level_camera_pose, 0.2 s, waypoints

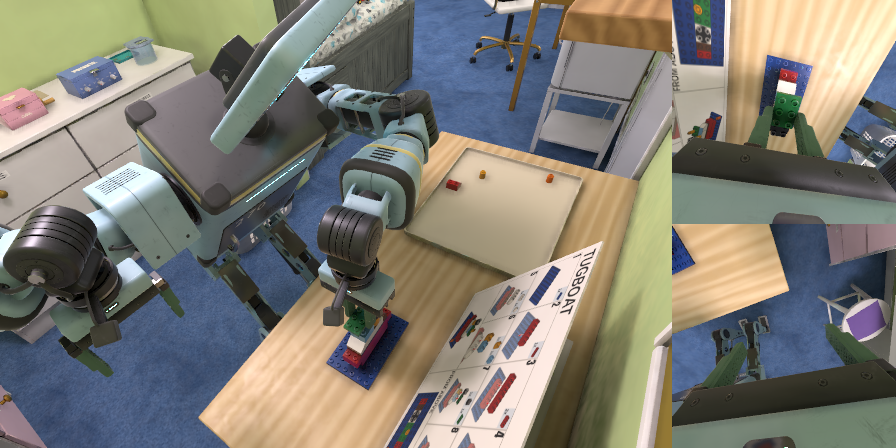R -346 494 277, 0 100 0, -66 0 -75, 110. L -21 585 347, 0 100 1, -82 -1 58, 31. Base. Camera 718, -8 71 70, 99 11 0
R413624319500600500434500425110 L495646337500600501418499558031 B500500500

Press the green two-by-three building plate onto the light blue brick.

L495648337500600501418499558001
